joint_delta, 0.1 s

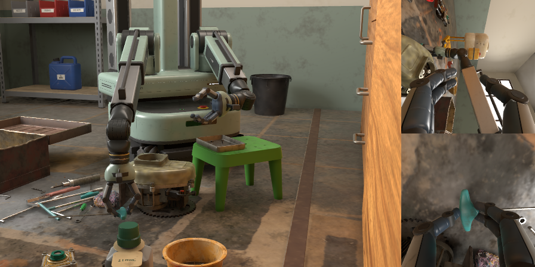R joints 27 70 260 1 -65 81, 638 -460 47, 7 -2 -100, -30 -95 0, 23, tips 0 -22 145, 12 18 146, -12 18 146. L joints -12 66 65 102 -66 63, 547 -157 326, 26 -97 0, -1 0 100, 42, tips 0 30 145, 12 -29 147, -12 -29 147. Torso joints 18. Camera 1989 -900 585, -87 45 -21, 46 89 0

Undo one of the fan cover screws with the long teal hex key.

R499512494499488519486t500515494i500488495m500486495 L500500500500500500501t500500500i500500500m500500500
